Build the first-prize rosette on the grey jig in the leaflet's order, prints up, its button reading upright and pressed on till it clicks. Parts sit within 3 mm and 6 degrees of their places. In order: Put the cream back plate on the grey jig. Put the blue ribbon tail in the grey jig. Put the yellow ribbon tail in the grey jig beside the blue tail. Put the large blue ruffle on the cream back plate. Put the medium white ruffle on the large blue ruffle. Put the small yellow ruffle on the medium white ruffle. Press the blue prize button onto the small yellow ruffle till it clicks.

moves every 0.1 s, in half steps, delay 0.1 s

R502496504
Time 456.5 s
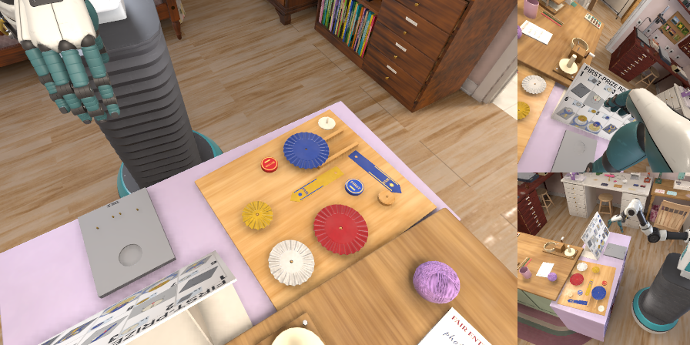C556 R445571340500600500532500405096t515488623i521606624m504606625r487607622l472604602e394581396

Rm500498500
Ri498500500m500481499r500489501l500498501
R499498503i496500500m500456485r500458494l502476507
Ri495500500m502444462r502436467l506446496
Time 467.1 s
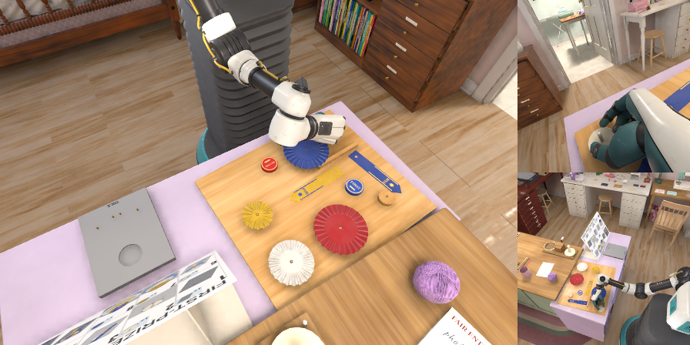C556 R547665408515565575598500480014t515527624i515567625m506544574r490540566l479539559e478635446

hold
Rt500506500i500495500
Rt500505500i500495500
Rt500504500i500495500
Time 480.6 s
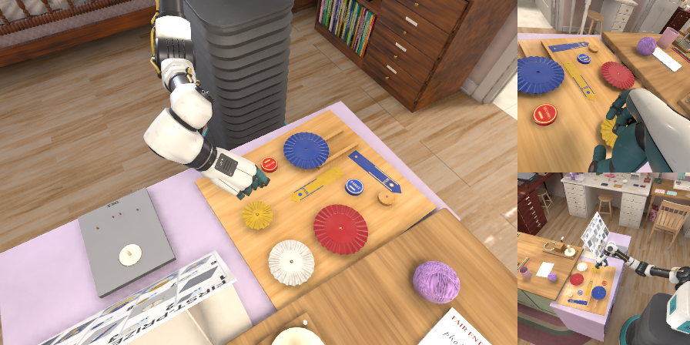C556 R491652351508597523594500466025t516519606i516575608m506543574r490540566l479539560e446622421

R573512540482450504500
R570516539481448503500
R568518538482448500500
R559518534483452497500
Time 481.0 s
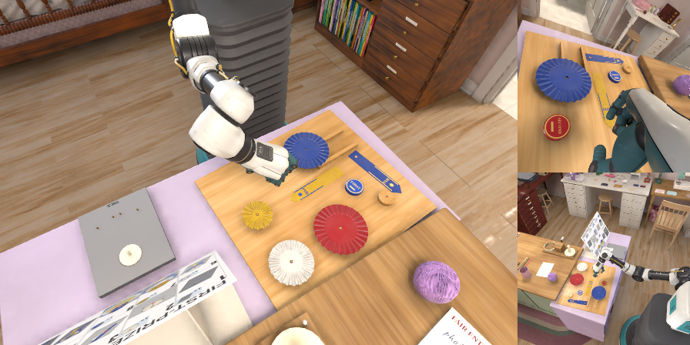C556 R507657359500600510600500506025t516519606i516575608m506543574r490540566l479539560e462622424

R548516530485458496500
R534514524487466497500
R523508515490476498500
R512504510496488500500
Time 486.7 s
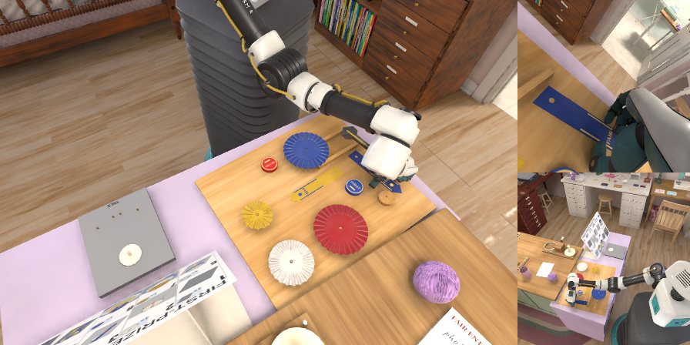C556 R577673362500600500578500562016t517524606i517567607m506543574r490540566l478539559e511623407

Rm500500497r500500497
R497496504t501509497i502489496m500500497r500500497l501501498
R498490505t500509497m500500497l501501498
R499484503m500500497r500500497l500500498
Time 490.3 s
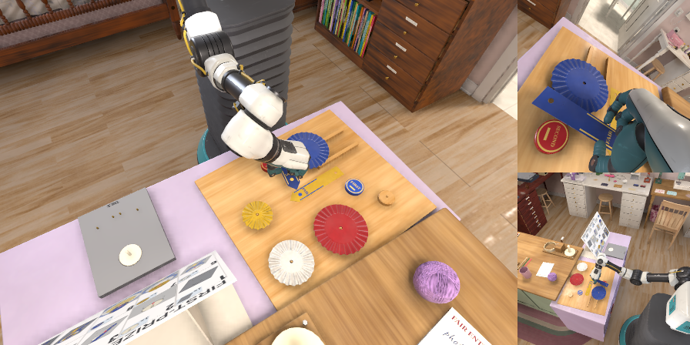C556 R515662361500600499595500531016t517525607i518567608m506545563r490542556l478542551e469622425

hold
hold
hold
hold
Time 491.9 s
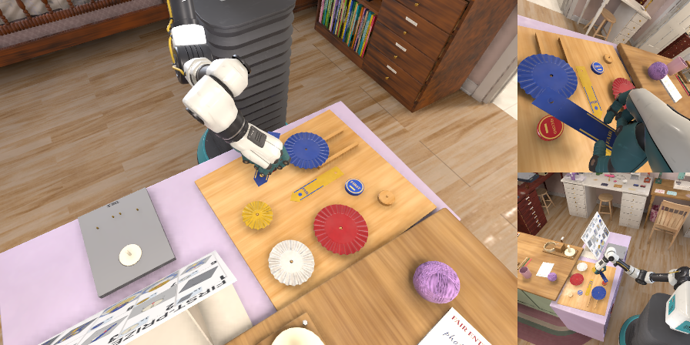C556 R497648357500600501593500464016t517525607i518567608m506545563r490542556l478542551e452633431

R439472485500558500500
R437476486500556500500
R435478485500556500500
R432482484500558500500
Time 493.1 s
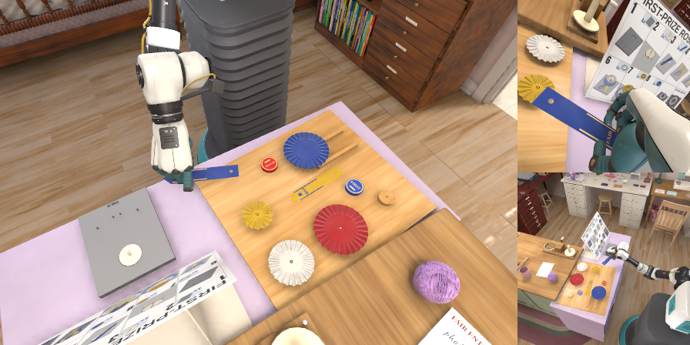C556 R456643345503600500499500400016t517525607i518567608m506545563r490542556l478542551e431636434

R432512484500558500500
R434516483500558500500
R435518485500558500500
R437520486500556500500
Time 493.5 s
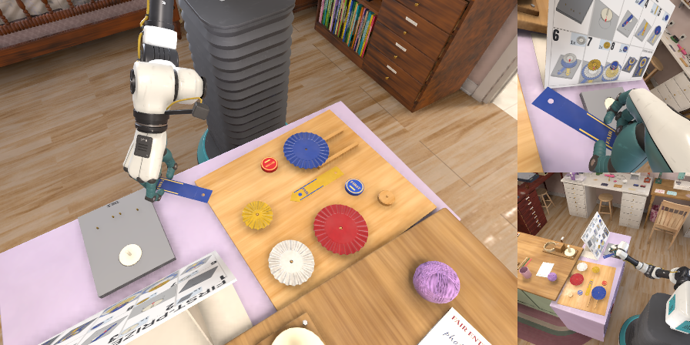C556 R442647341504600499460501409016t517525607i518567608m506545563r490542556l478542551e430634433

R438522488499556503500
R440526487499558503500
R445532487498558501500
R447536488500558500500
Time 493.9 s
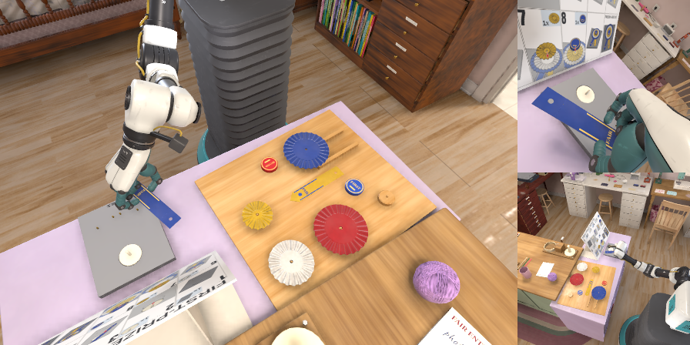C556 R430653338503600498427501432016t517525607i518567608m506545563r490542556l478542551e431632431

R450536489500556500500
R456534493498552501500
R462534494498548501500
R473528495498538501500
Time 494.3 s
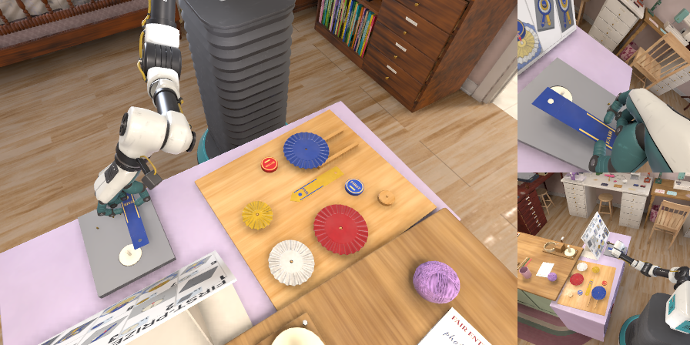C556 R422660336502600497409501459016t517525607i518567608m506545563r490542556l478542551e434630427

R483518497498528501500
R491508500
R496500502
R499496503500500500500
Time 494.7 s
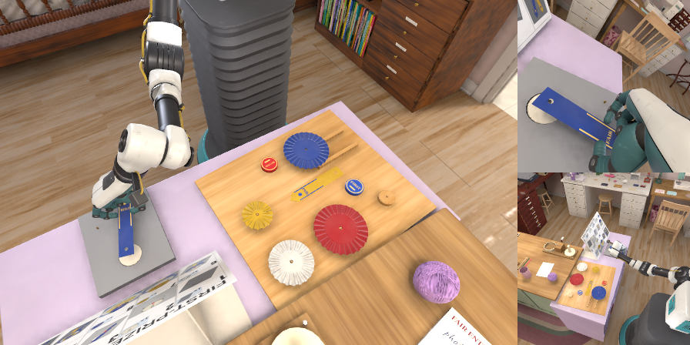C556 R418664335502600496403500475016t517525607i518567608m506545563r490542556l478542551e437626424

hold
hold
R501498502500502500500
R502500499498502501500
R502500499
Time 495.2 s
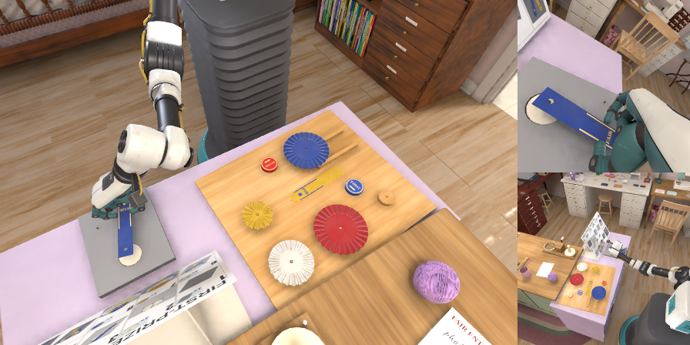C556 R418664335501600496403500476016t517525607i518567608m506545563r490542556l478542551e438626424

hold
hold
R502496504499500498500
hold
R502498504
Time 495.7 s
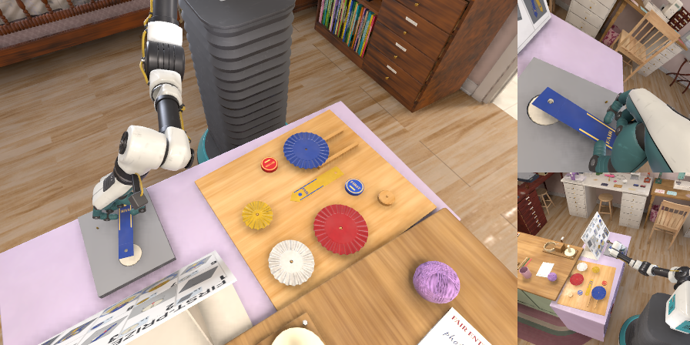C556 R418665334502600495403501476016t517525607i518567608m506545563r490542556l478542551e438626424

R499498503
R499500503
R499502503
R499502503
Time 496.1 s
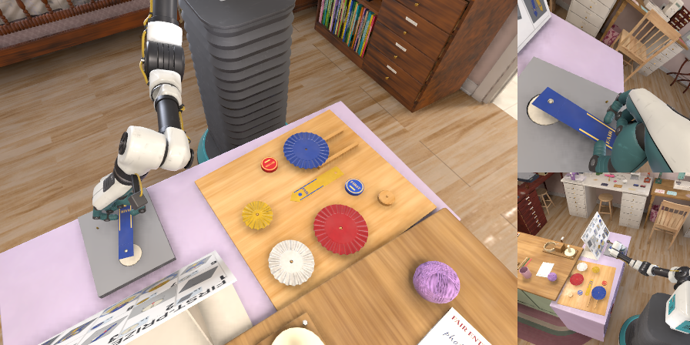C556 R418665334502600495403501476016t517525607i518567608m506545563r490542556l478542551e438626424

R502502504
hold
hold
hold
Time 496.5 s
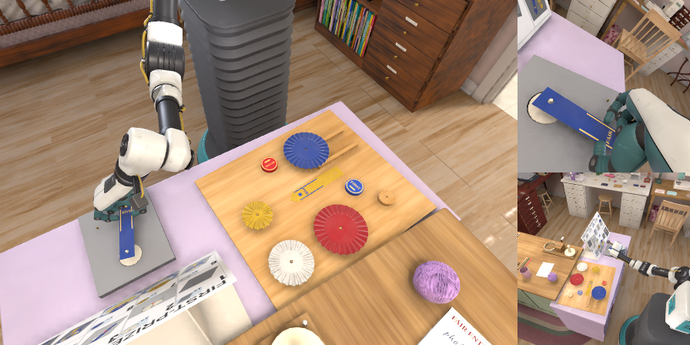C556 R418666334502600495403501476016t517525607i518567608m506545563r490542556l478542551e438626424

R499506503
R499516503
R502518504
R502514504
R501508502
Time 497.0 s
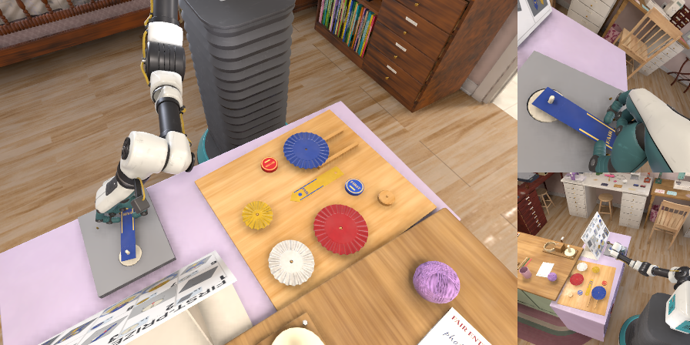C556 R418670334502600495403501476016t517525607i518567608m506545563r490542556l478542551e438627424

R501504502
hold
hold
Rt500505498i500495498
Rt500499500i500499500
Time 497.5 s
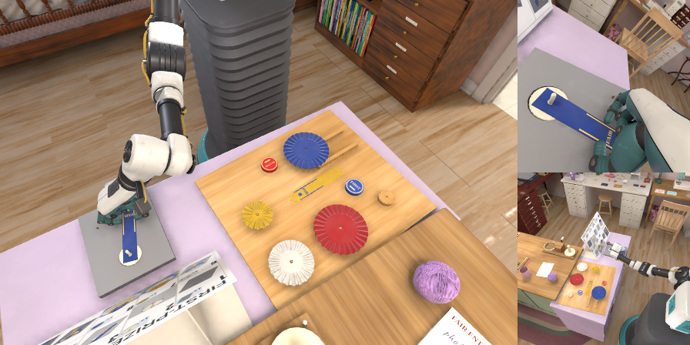C556 R418671334502600495403501476016t517525607i518567608m506545563r490542556l478542551e439627424

Rt500498500i500502500
Rt500495500i500504500
Rt499493501i499508500m500499503r500499502l500499501
Rt499493501i498508500m500500506r500497503l501497503
Rt499496500i498507500m500500506r500499506l500499504
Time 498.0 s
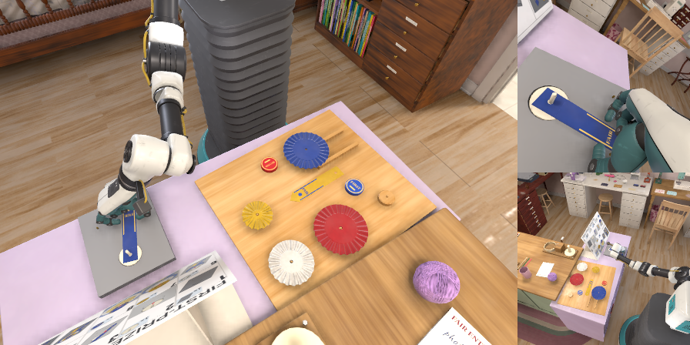C556 R418671334502600495403501476025t517519607i517573608m506544566r490541558l478541552e439627424

Rt499497499m500500506r500499504l501499503
R500494504m500500505r500500503l501500506
R500486504t500502499i500499500m500499505r500500505l501499505
R499474503t501507499i501494499m500500501r500500503l500500503
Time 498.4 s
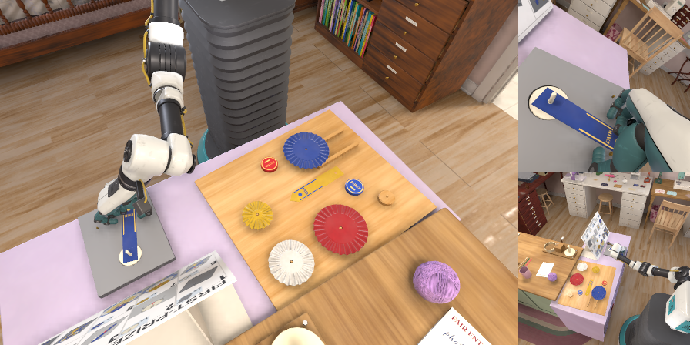C556 R418670335502600495403501476029t516517607i516577608m506544573r490540563l479539558e438627424

R501462502t501512498i502489497m500500497r500501499l500501498
R501456502t500501500i500499500m500500501r500500501l500500501
R501452502
R499460503l500500502
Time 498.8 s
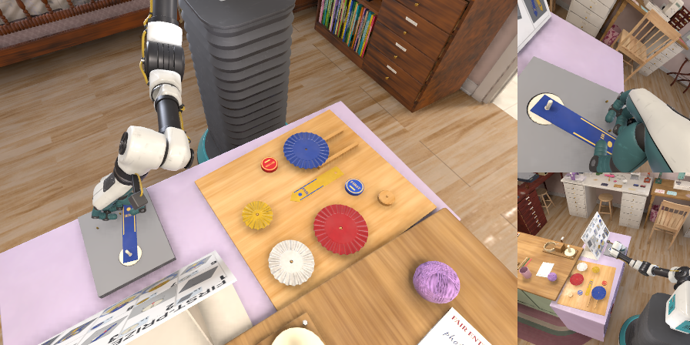C556 R418663334502600495403501476021t516522606i517572607m506543573r490540565l479539559e437626424

hold
R502492504
hold
Rl500499500
R504496503500498500500t500499500i500501500
R521490507500486500500
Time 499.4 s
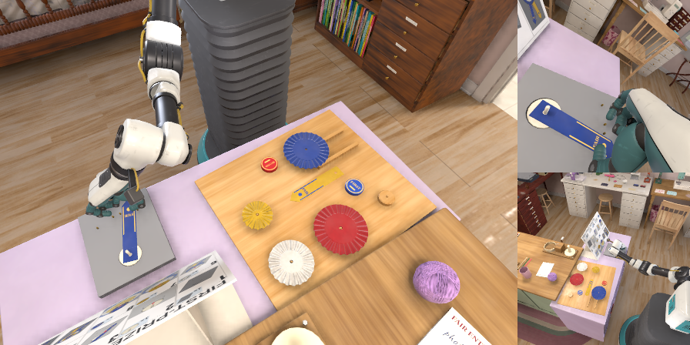C556 R418660334502600495403501476024t516520606i516574607m506543574r490540566l478539560e437625423

R543484510500472500500
R568480516500458500500
R587478518501450502500
R602480521501446502500
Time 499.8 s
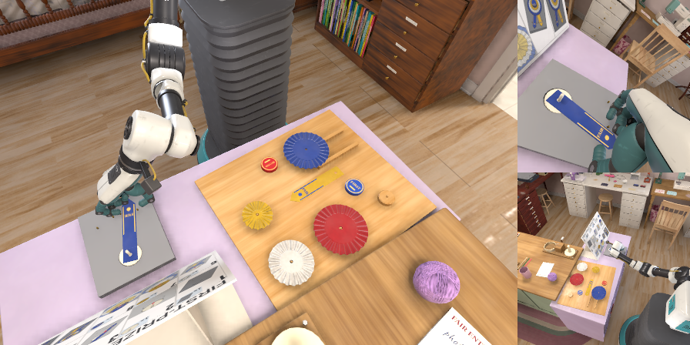C556 R426658336503600496409501460025t516519606i516575607m506543574r490540566l478539560e438629426

R611482521501444502500
R616486523502444499500
R618488522502446499500
R621492523500446500500
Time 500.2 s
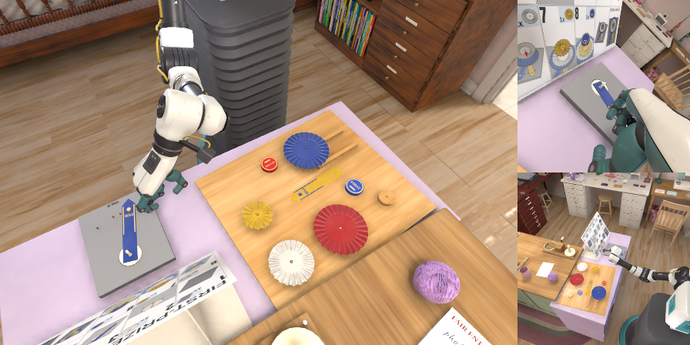C556 R450655340503600498434501425025t516519606i516575607m506543574r490540566l478539560e448636434

R626496525501446502500
R626498525501446502500
R628500524500446500500
R625504523500446500500
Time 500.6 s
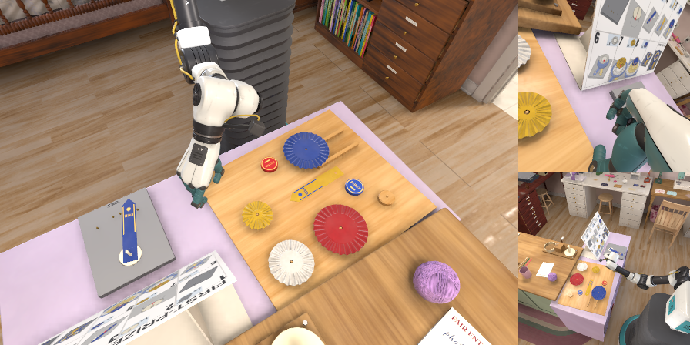C556 R476655345502600500467501406025t516519606i516575607m506543574r490540566l478539560e462638439

R623508524500446500500
R621510525500444500500
R621512523498444501500
R613514522498446501500
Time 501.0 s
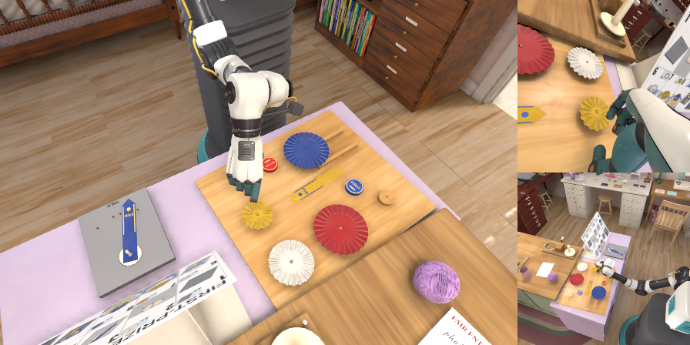C556 R498657349501600501500501400025t516519606i516575607m506543574r490540566l478539560e472637443

R606518521500446500500
R591520518500450500500
R577520516497454499500
R555516513499464498500
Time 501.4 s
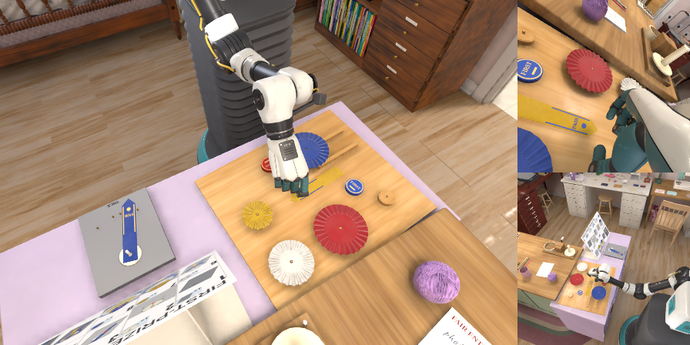C556 R521662353500600501540501408025t516519606i516575607m506543574r490540566l478539560e482634445

R538510510499474498500
R521504506500486500500
hold
hold
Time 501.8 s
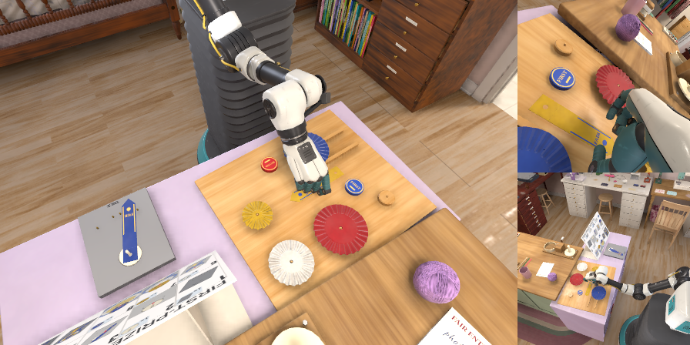C556 R528664354500600501554501416025t516519606i516575607m506543574r490540566l478539560e483633445

hold
R501512502
R504526503497500499500
R504534503
R502530504
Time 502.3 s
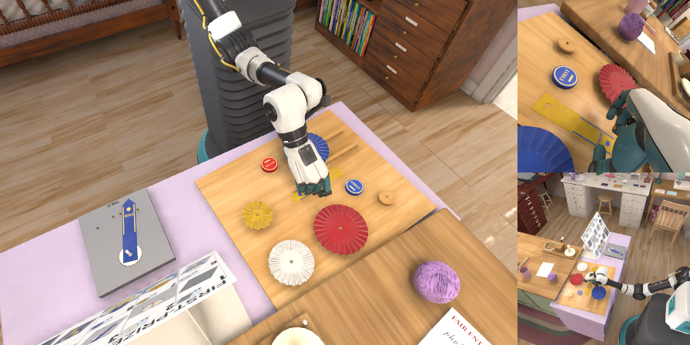C556 R528668354500600500554500416025t516519606i516575607m506543574r490540566l478539560e483634446

R501522502
R501514502
R501506502
hold
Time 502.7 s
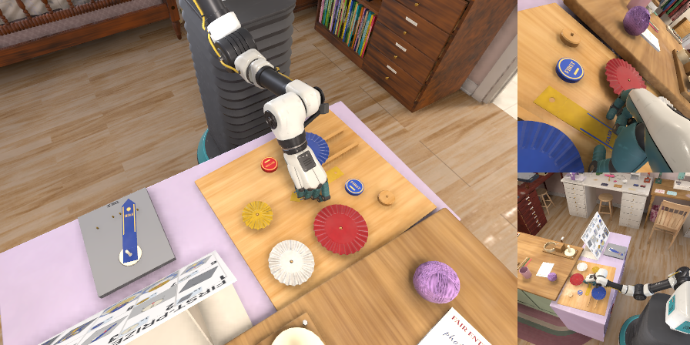C556 R528673354500600500554500416025t516519606i516575607m506543574r490540566l478539560e482634446

hold
Rt501504500i501496501
hold
Ri500495500
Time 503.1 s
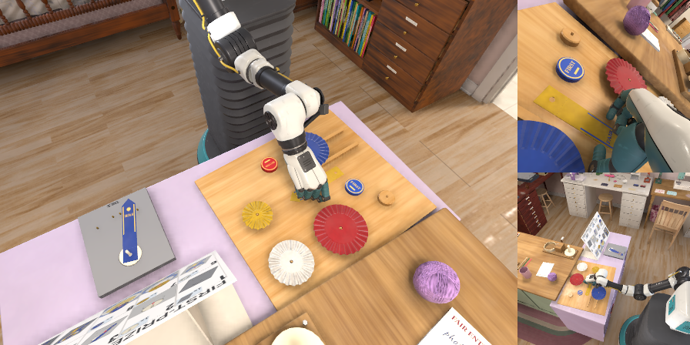C556 R528673354500600499554499416021t517522606i517572607m506543574r490540566l478539560e482634446

Rt500502500i500495500
Ri500495500
Rt500503500
Ri500496501
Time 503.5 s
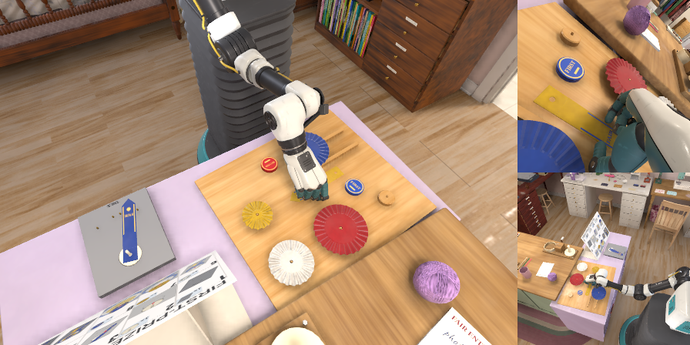C556 R528673354500600499554499416016t517524606i517567607m506543574r490540566l478539560e482634446

Ri500498501
Rt500502499i500497499m500500499
Rt500506498i501494497m500500497r500500497l501501498
Rt501509497i502491496
R501494502m500500497r500500497l501501497
R501488502t501510497i502489496m500500497r500500497
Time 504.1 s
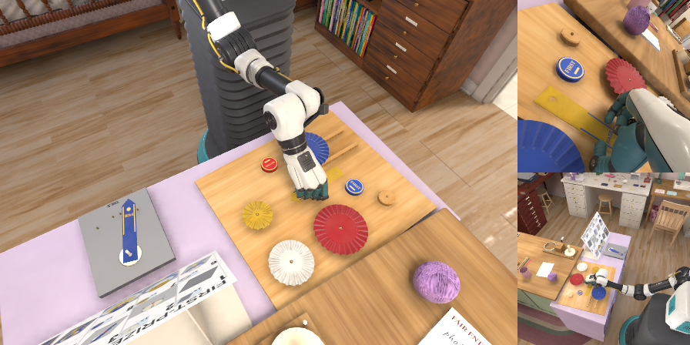C556 R528673354500600500554500416016t517525607i518567608m506543571r490540563l479540557e482634446

R502478504m500500497r500500497l500500498
R502470504i501490496m500500497r500500497l500500498
R502464504
R501460502t500510496m500500497r500500497l500501498
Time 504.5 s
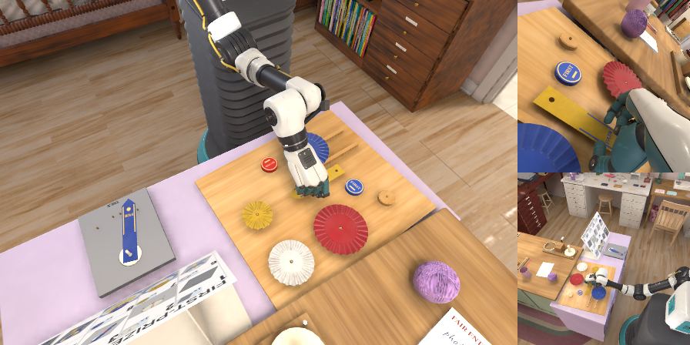C556 R528668354500600500554499416016t517525607i517567608m506544568r491540560l479540555e483634446

R501458502
R501464502m500500497r500501498l500501498
R499478503
Rm500501498r499501499l500501498
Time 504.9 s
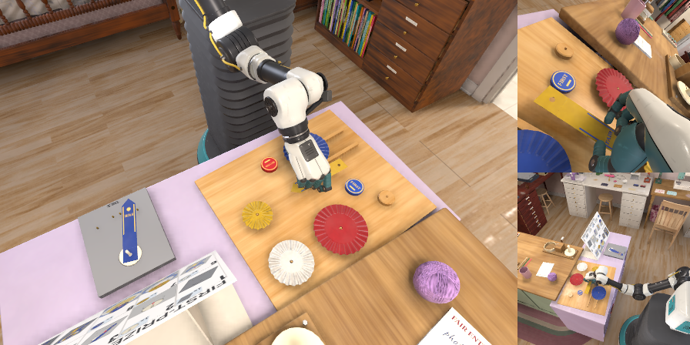C556 R528662354500600499554499416016t517525607i517567608m506544565r491541558l479541553e484632445

R499496503
R501496502
Rm500501499r500502499
R487484500500506500500
R462464494502518499500
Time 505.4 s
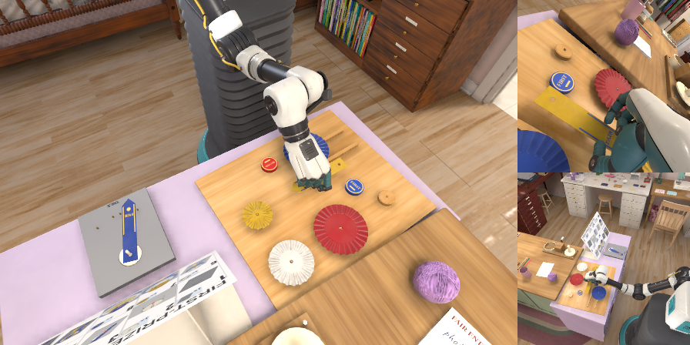C556 R528661354500600500553500415017t517525607i517567608m506545563r490542556l478542551e484632445

R431444487501528497500
R406436481501536497500
R389438479500538500500
R380444479502540499500
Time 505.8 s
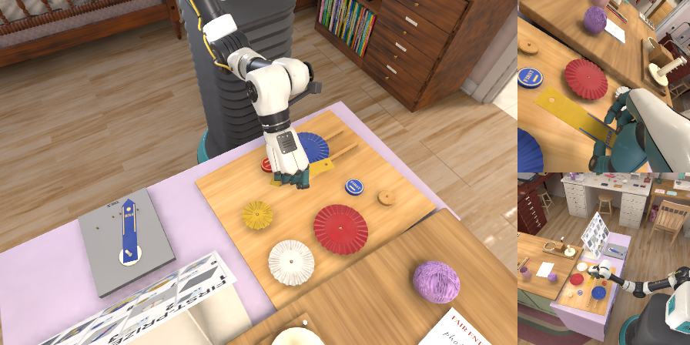C556 R510650350502600500533499406017t517525607i517567608m506545563r490543556l478542551e476634441

R378454478502538499500
R374462475502538499500
R372472476500538500500
R372482476500536500500
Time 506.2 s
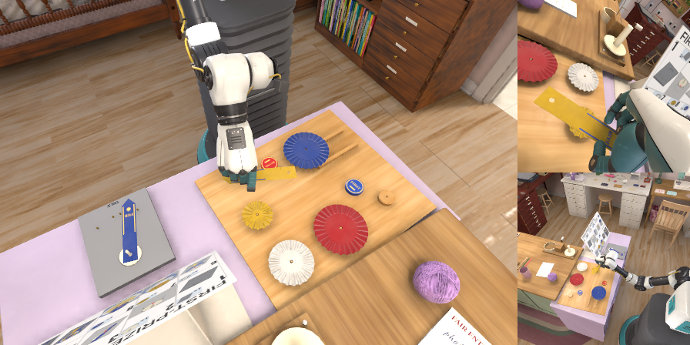C556 R485643345503600500506500400017t517525607i517567608m506545563r490543556l478542551e461635435

R370490477500536500500
R370494477499534498500
R372502476499534498500
R370510477500536500500
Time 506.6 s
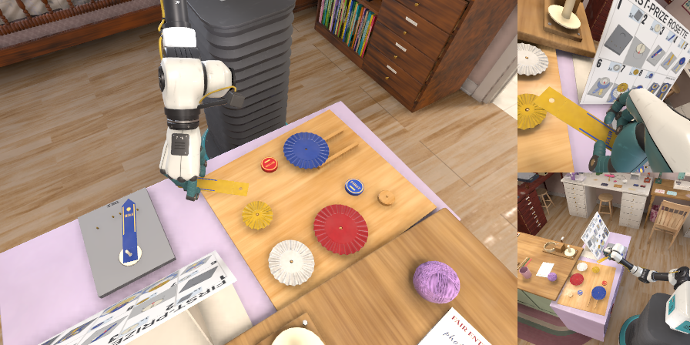C556 R462642340504600499485500401017t517525607i517567608m506545563r490543556l478542551e446635432

R372518476500538500500
R375526477499538498500
R375536477499538498500
R378544478499538498500
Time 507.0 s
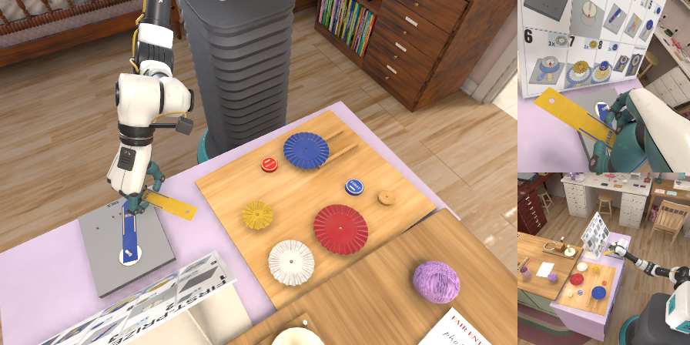C556 R433648334505600498457501410017t517525607i517567608m506545563r490543556l478542551e424630431

R390550480500538500500
R404554482498536501500
R423552489498530501500
R445542492498524501500
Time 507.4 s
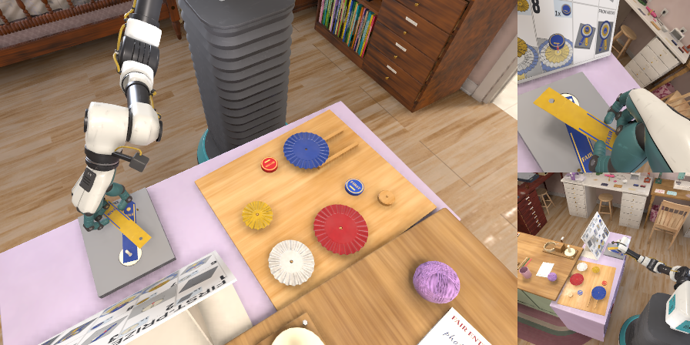C556 R412660330505600497436501423017t517525607i517567608m506545563r490543556l478542551e418627430

R467526496498516501500
R488510499
R499500503
hold
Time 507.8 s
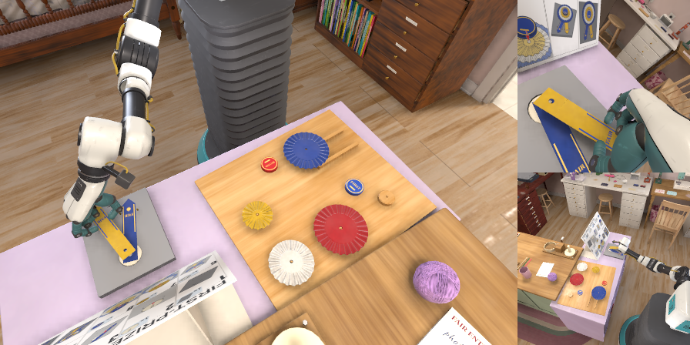C556 R408664329505600496431500428017t517525607i517567608m506545563r490543556l478542551e419627430

hold
R502500504496500497500
R504504503495502494500
R502504504495502494500t499510495
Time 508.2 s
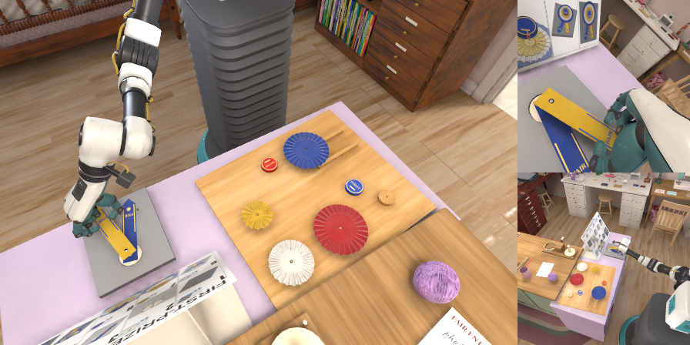C556 R408664329506600495431500428017t517525607i517567608m506545563r490543556l478542551e419627430

R501500502498500496500
R501500502
R500500500t502505499i501496499
R501502502t501497504i499500504m500498511r500498510l501497508
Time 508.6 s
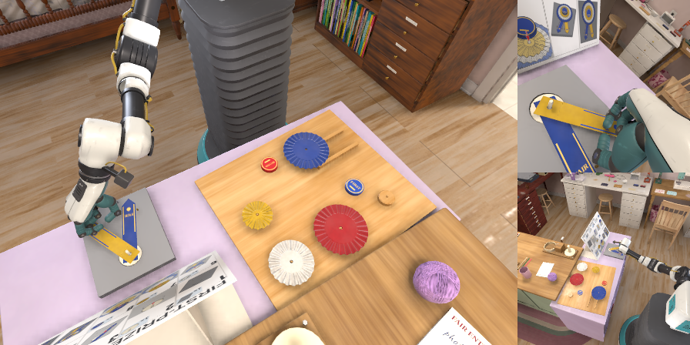C556 R408666328508599494431501428001t517535603i519557604m506545563r490543556l478542551e418628431

Rt501497504i500500504
Rt500499503i500499503m500499510
Rt500503501i501496501
Rt500505500i500495500l500500501
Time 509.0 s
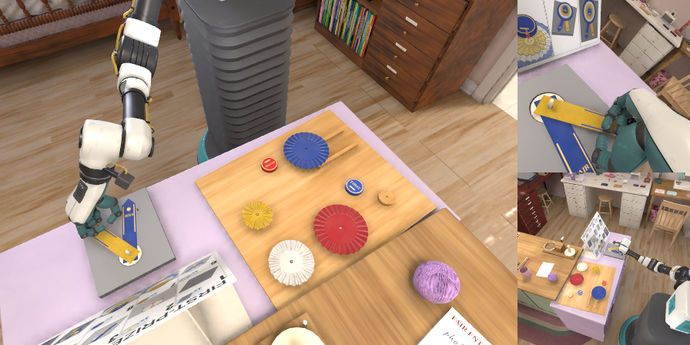C556 R408666328508599494431501428001t518534607i519556608m506543574r490541566l479539559e418628431

Rt500505500i500495500
R500496500501496502500t499489500i498515500
R501496493503490505500t499483500i498519499
R501496488504486509500
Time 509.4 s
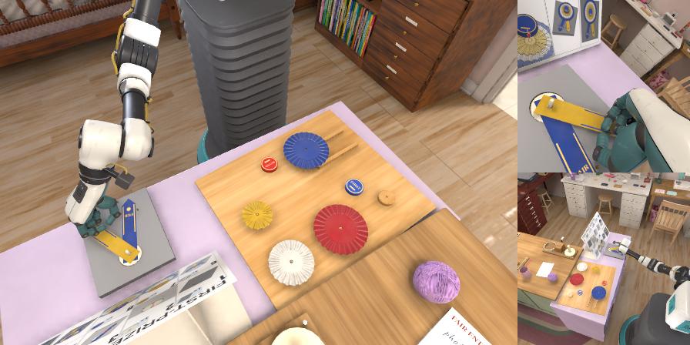C556 R408666328507600495433501426011t517528607i518564608m506543575r490541566l479539560e419627430

R501494488506484508500t499491500i498510499
R499494489506484508500i499505500
R498494487504484509500
R500496487505484511500
